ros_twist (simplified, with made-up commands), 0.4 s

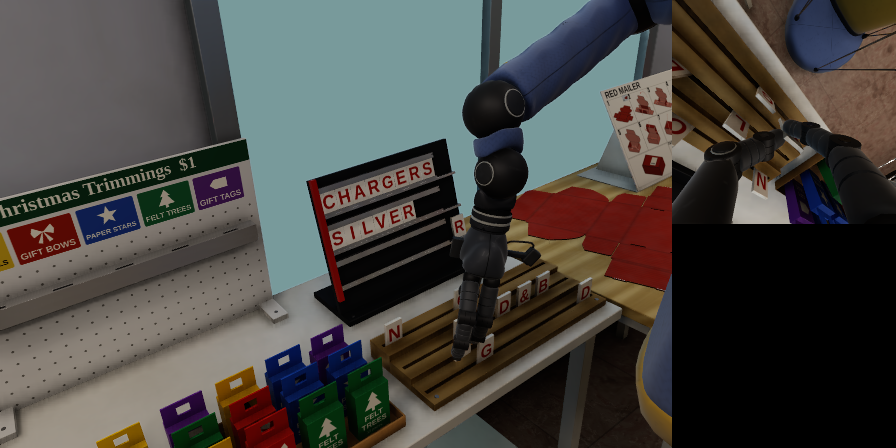R 488 -107 77, 4 24 -97, -63 76 16, 22, tips 0 -9 176, 15 8 177, -15 62 178. Camera 78 490 627, 69 -58 -43, -67 -74 -9

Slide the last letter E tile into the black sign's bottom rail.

twist: {linear: {x: 0.059, y: -0.133, z: 0.111}, angular: {x: 0.09, y: 0.12, z: -0.02}}
gripper: {position: 0.007}
thumb: {thumb_x: 0.000, thumb_y: 0.000, thumb_z: 0.000}
index: {index_x: 0.000, index_y: 0.000, index_z: 0.000}
middle: {middle_x: 0.000, middle_y: 0.000, middle_z: 0.000}
